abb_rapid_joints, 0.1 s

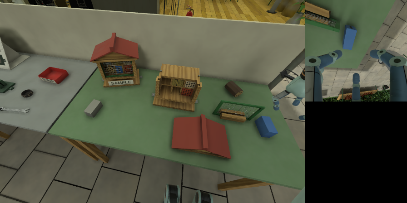R joints 24 20 80 -14 71 83, 450 -274 181, -13 -27 -95, -18 -94 29, 71, tips 0 -44 146, 38 22 146, -38 22 146. Torso joints 157. Base. Camera 56 224 600, 61 12 -79, 19 -98 0
MoveAbsJ [23.8,20.1,80.0,-13.8,71.0,82.6], vmax, fine, tool0;
g_MoveTo 71.2;
Set_thumb [0.0,-43.6,146.1];
Set_index [37.5,21.7,146.4];
Set_middle [-37.9,22.0,146.1];
Set_torso [156.6];
Set_base [0.0,0.0,0.0];

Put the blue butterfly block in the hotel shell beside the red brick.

MoveAbsJ [23.9,26.3,69.7,-12.2,81.8,100.5], vmax, fine, tool0;
g_MoveTo 71.4;
Set_thumb [0.0,-43.8,146.1];
Set_index [37.7,21.9,146.5];
Set_middle [-38.2,22.2,146.2];
Set_base [-0.1,0.2,0.0];
